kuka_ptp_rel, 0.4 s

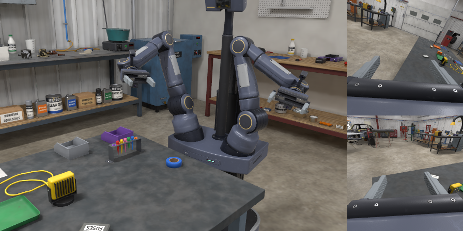R joints 5 1 2 107 74 55 66, 477 -105 298, 50 86 -11, 86 -49 11, 82. L joints 78 -38 -13 137 81 81 73, 254 392 255, 99 9 -7, 11 -97 21, 110. Torso joints 352. Base. Camera 1380 692 561, -78 -55 -31, -58 81 2

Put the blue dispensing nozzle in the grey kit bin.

R: PTP_REL {A1 -3.93, A2 1.66, A3 3.04, A4 2.58, A5 4.08, A6 -20.60, A7 5.76}
R: GRIP(68.1)
